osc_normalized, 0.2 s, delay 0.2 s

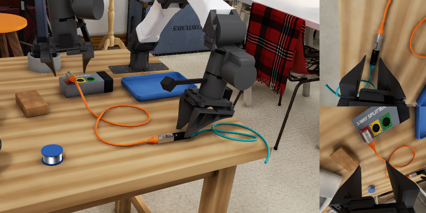R 287 22 103, 6 9 -99, 15 98 10, 68. L 518 240 31, 2 -19 -98, -100 -3 -1, 37. Camera 1212 -160 484, -81 39 -45, 39 92 9

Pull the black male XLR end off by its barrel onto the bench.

[0.107, 0.110, 0.011, 0.220, -0.125, -0.227, -0.63, 0.001, -0.001, -0.018, 0.000, 0.000, 0.000, 0.01]
